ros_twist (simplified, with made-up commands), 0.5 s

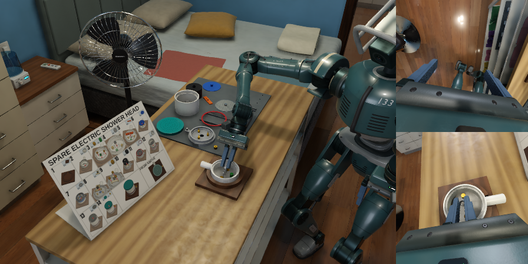R 529 -246 873, 62 32 -72, 44 -90 -2, 12. L 436 276 1037, 1 0 -100, 22 -98 0, 110. Base. Camera 1212 490 1802, -47 -63 -61, -80 60 0

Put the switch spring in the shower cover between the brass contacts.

right_twist: {linear: {x: 0.002, y: -0.002, z: -0.014}, angular: {x: 0.00, y: 0.00, z: 0.00}}
right_gripper: {position: 0.000}
left_twist: {linear: {x: 0.000, y: 0.000, z: 0.000}, angular: {x: 0.00, y: 0.00, z: 0.00}}
left_gripper: {position: 0.110}
cmd_vel: {linear: {x: 0.000, y: 0.000}, angular: {z: 0.000}}
